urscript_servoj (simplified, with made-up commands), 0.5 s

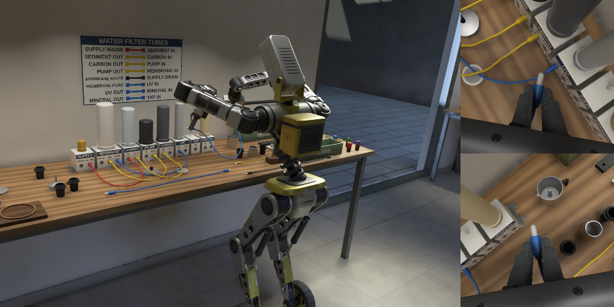R joints 119 6 -104 93 -90 89 -70, 471 -1 242, 45 -22 -86, -45 -89 0, 13. L joints 115 41 -112 105 -97 88 -72, 492 231 189, 28 30 -91, 73 -69 0, 13. Torso joints 373. Base. Camera -1263 1278 727, 76 -57 -31, -58 -81 7
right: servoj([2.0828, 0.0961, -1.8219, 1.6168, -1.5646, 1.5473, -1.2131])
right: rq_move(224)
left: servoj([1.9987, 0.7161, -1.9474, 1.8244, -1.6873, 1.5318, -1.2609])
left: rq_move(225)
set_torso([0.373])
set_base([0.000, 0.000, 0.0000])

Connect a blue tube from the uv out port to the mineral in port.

right: servoj([2.0166, 0.0371, -1.8308, 1.6303, -1.6459, 1.4415, -1.2854])
right: rq_move(255)
left: servoj([1.8581, 0.7736, -2.0062, 1.9278, -1.8954, 1.2938, -1.4744])
left: rq_move(254)
set_base([0.000, 0.000, 0.0001])
